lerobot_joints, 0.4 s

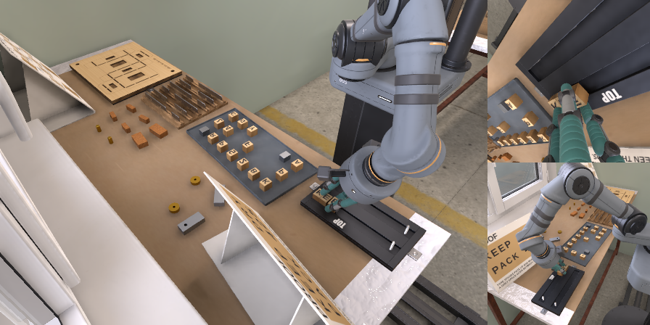R joints -11 -35 45 102 -35 70 -144, 445 172 843, -12 -46 -88, -6 89 -46, 31. Torso joints 721. Base. Camera 948 442 1474, -48 -55 -69, -74 68 -3
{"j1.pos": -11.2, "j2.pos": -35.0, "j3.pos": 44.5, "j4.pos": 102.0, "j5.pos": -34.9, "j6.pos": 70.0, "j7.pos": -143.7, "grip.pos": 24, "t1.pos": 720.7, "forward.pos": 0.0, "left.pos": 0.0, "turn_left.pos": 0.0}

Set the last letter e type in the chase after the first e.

{"j1.pos": -9.9, "j2.pos": -40.5, "j3.pos": 41.8, "j4.pos": 109.4, "j5.pos": -38.0, "j6.pos": 61.6, "j7.pos": -129.4, "grip.pos": 20, "t1.pos": 720.6, "forward.pos": 0.0, "left.pos": 0.1, "turn_left.pos": 0.0}
